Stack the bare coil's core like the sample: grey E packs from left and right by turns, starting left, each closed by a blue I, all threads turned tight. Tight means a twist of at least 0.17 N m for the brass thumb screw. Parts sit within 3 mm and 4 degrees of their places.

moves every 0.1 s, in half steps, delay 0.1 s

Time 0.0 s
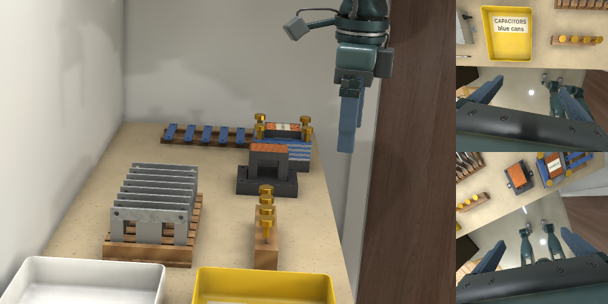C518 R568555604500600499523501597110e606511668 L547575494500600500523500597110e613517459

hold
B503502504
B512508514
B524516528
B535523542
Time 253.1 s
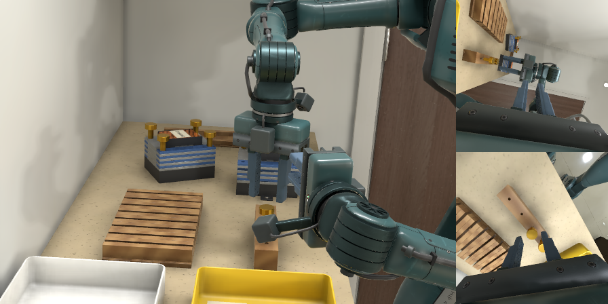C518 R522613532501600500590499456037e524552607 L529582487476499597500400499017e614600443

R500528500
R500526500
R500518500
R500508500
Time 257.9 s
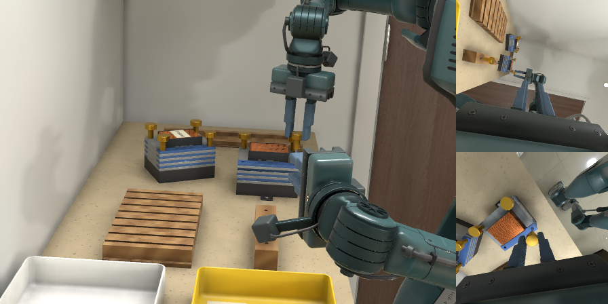C518 R538608598498600500590502457024e557547670 L529582487476499597500400499017e614601443

R500506500
hold
hold
hold
R500504500
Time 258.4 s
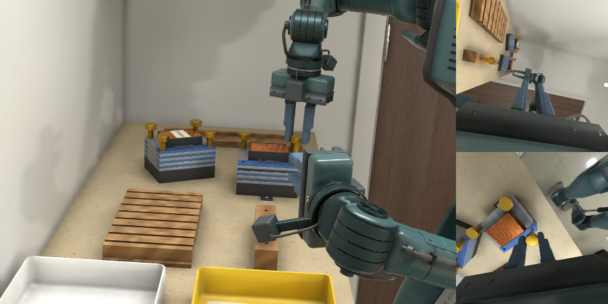C518 R538609598498600500590502457024e557548670 L529582487476499597500400499017e614601443

R500510500
R500516500
R500520500
R500520500
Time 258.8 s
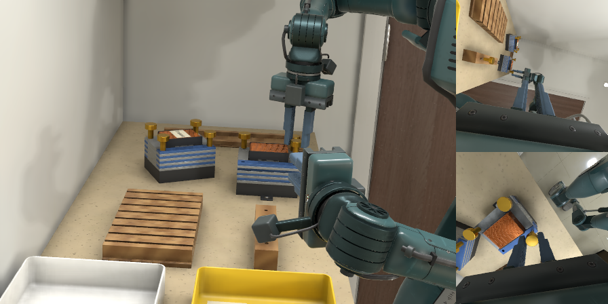C518 R538612598498600500590502457024e557549670 L529582487476499597500400499017e614601443

R500518500
R500514500
R500508500e497494498
R502506501e498494499
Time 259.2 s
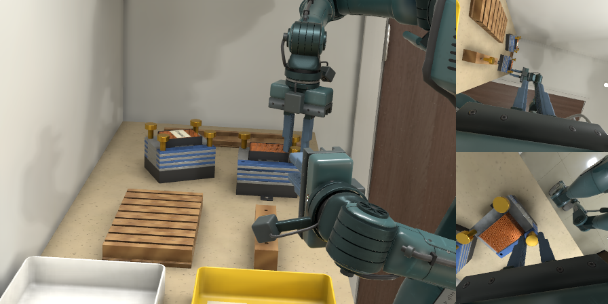C518 R538615597498600500590502457024e557550670 L529582487476499597500400499017e614601443

hold
hold
hold
R502506501500550500500
R502506501500598500500
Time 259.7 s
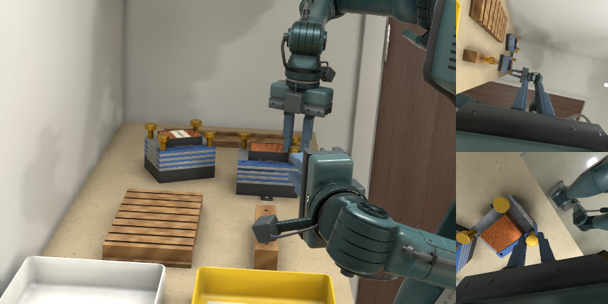C518 R538615597498600500590502457024e557549670 L529583487476499597500400499017e614600443

R502506501501618498500
R502506501501622498500
R500506500501622498500
R500506500501622498500e495504497
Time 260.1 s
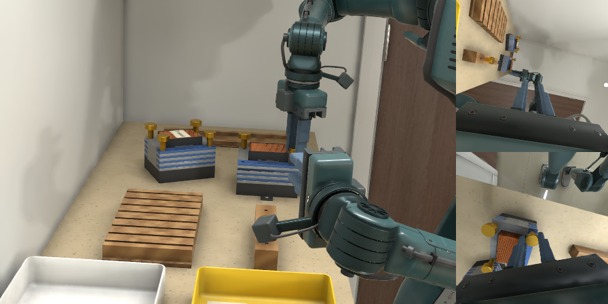C518 R538615597498600501533502406024e556551669 L529583487476499597500400499017e614600443

R500506500501624498500
R500506500500622500500
R500506500500622500500
R500506500501622498500
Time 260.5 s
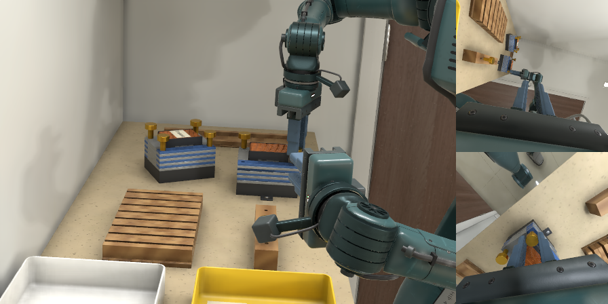C518 R538615597500600502439501421024e556552669 L529582487476499597500400499017e614601443

R500506500501622498500e500504500
R500506500501622498500
R500506500500624500500
R500506500500622500500
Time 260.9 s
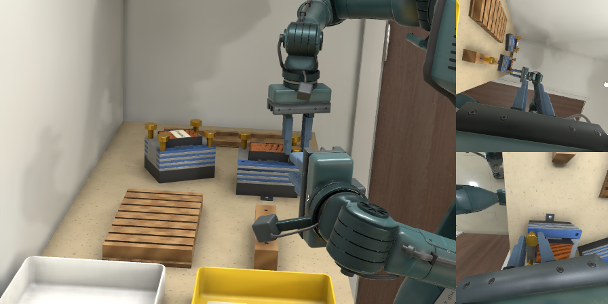C518 R538615597501600501401502487024e556553669 L529582487476499597500400499017e614600443

R500506500498622499500
R500506500498622499500e507500504
R500506500499620497500
R499506502499622497500
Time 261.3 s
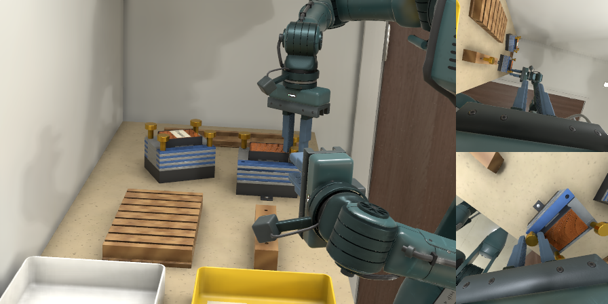C518 R538615597501600499427501569024e558554670 L529582487476499597500400499017e614600443

R499506502500622500500
R499506502500622500500
R502506501500622500500
R502506501500622500500e503504502
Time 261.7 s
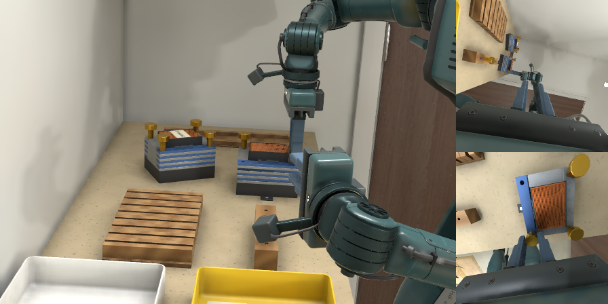C518 R538615597500600498508502600024e559555670 L529582487476499597500400499017e614600443

R502506501498620499500
R502506501498624499500
R502506501500622500500
R502506501500614500500e500504500
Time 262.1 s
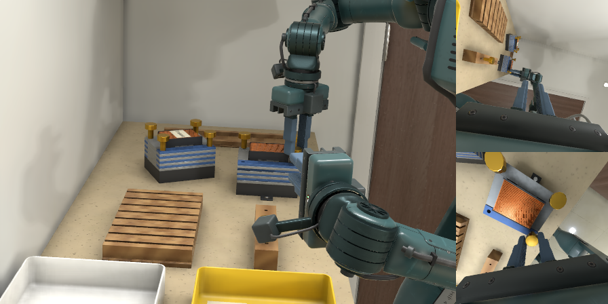C518 R538615597499600498588502547024e559557670 L529582487476499597500400499017e614600443

R502506501500570500500
R502506501500528500500
hold
hold
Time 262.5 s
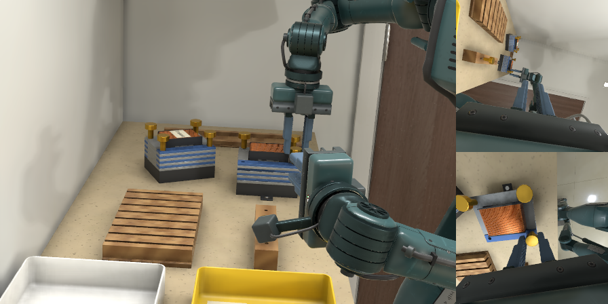C518 R538615597498600499600502506024e559557670 L529582487476499597500400499017e614600443

R502506501500500500510
hold
hold
hold
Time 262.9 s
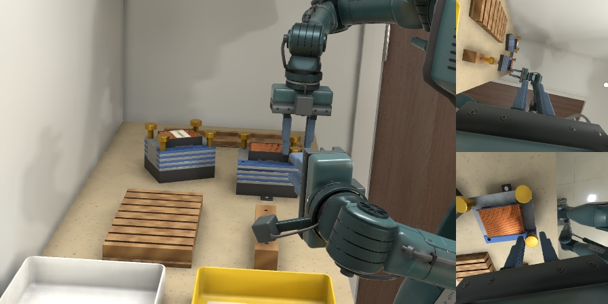C518 R538616598498600499600502506034e559557670 L529583487476499597500400499017e614601443

R500498500
R498490499500490500500
R498480499500478500500
R498470495500456500500
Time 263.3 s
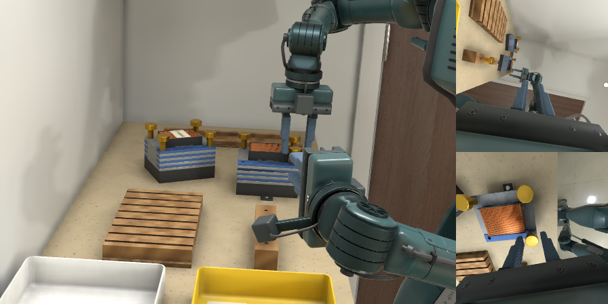C518 R538614598498600499599502511034e559557670 L529582487476499597500400499017e614600443

R498466487500434500500
R496468475500412500500
R492476466500398500500
R491488456501390498500e453502462
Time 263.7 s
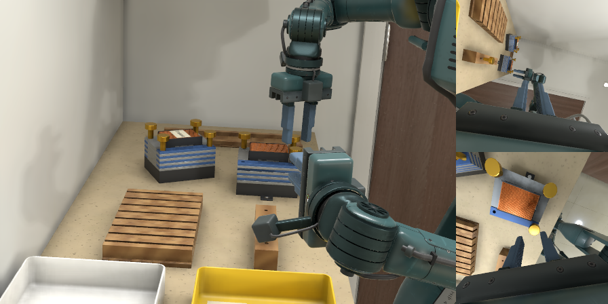C518 R537608594499600498580502560034e556555669 L529582487476499597500400499017e614600443

R490500448501388498503e448502457
R489504446498388499500
R489504443498388499500
R489504446500388500500
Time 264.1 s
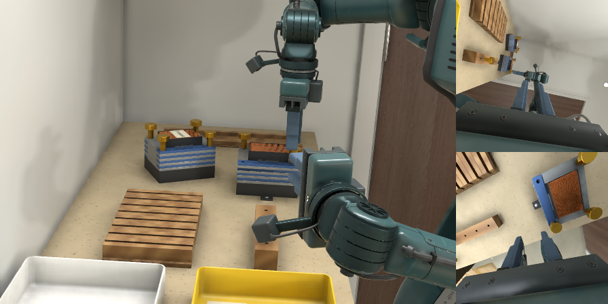C518 R535607583501600498510502600037e546556660 L529582487476499597500400499017e614600443

R489506446499386502500
R489506446497388501500
R488504445498388499500
R488504445498386499500e465492444
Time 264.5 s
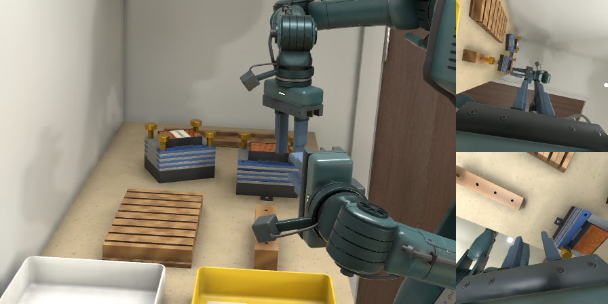C518 R533608571503600499433502574037e537558648 L529582487476499597500400499017e614600443

R489504446497388501500
R489504446497386501500
R489504446500386500500
R487504446499388502500
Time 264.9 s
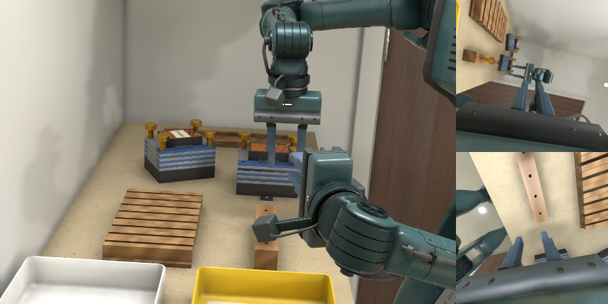C518 R530609558503600502401503490037e529557632 L529582487476499597500400499017e614601443

R488504445497386501500
R489504446498386499500
R488504445498386499500e486486444
R487504446497388501500
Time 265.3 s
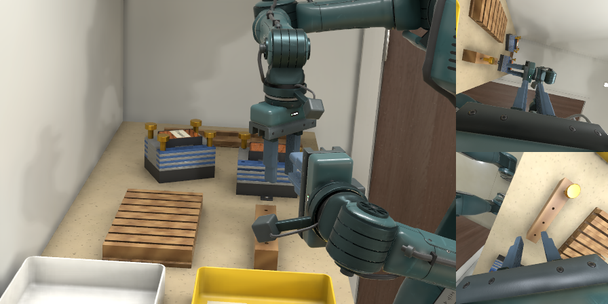C518 R528610547502600503434504425037e526556623 L529582487476499597500400499017e614601443

R488506447497388501500
R488504445497388501500
R488504445496388500500
R488504445496388500500
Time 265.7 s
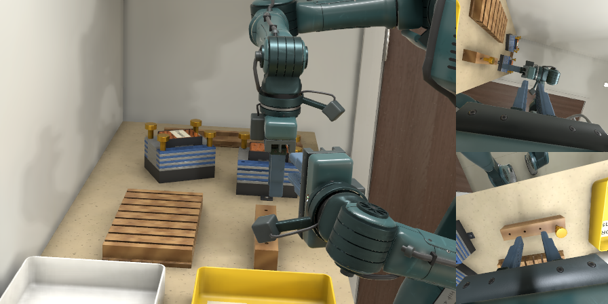C518 R525611534501600502521502402037e524554608 L529583487476499597500400499017e614600443

R488504447497390501500
R489504450497398501500
R491504458497414501500e501488462
R495502472497440501500e501490470
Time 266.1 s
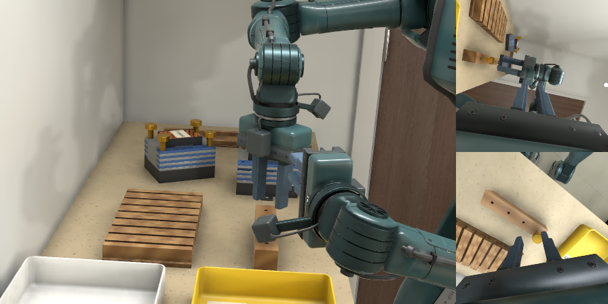C518 R522612524500600501581500441037e525552598 L529583487476499597500400499017e614600443

R496500482500464500500
R499500493500484500500
hold
R499500502
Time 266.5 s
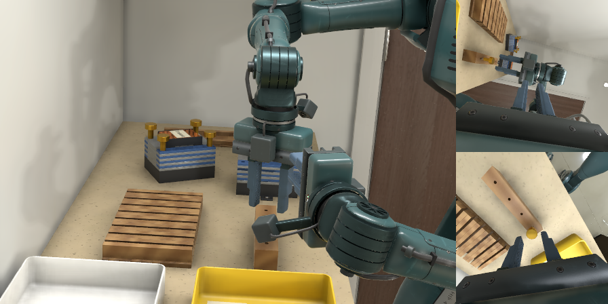C518 R522612521500600500590500456037e525552596 L529582487476499597500400499017e614601443

hold
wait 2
R500506500
R500512500
R500522500
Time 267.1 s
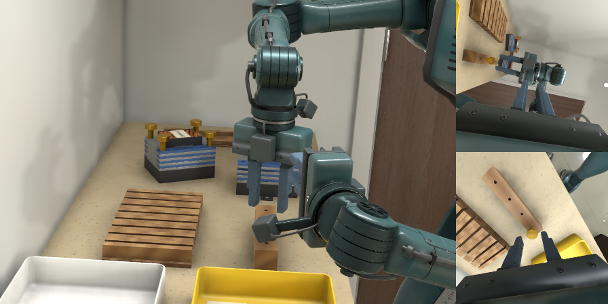C518 R522612521500600500589500455037e525552596 L529582487476499597500400499017e614601443

R500528500
R500526500
R500518500
hold
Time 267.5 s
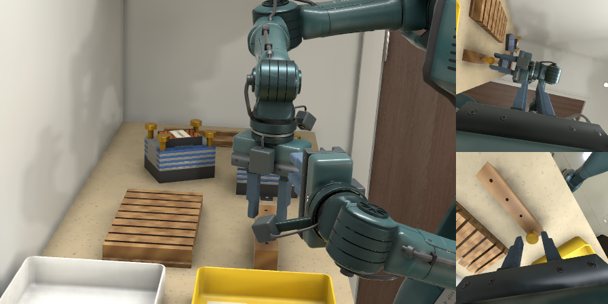C518 R522618521500600500589500455037e525555596 L529582487476499597500400499017e614601443

R500502500
R500500500500500500477
hold
hold
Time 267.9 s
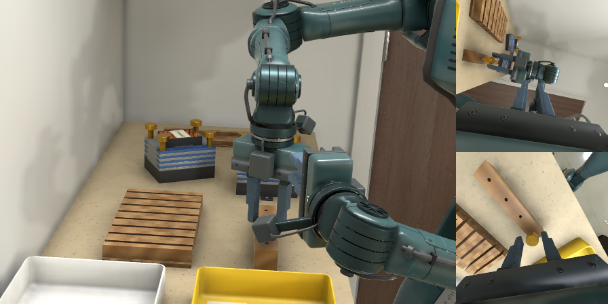C518 R522619521500600500589500455036e525555596 L529582487476499597500400499017e614601443

hold
hold
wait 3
R500490500
R500478500
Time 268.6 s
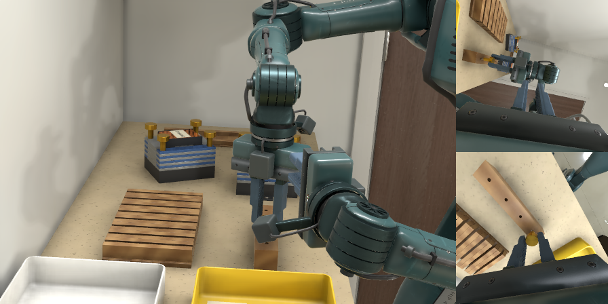C518 R522619521500600500589500455024e525555596 L529582487476499597500400499017e614601443

R500460500500502500500
R500444500500504500500
R500430504500506500500
R499426511500508500500
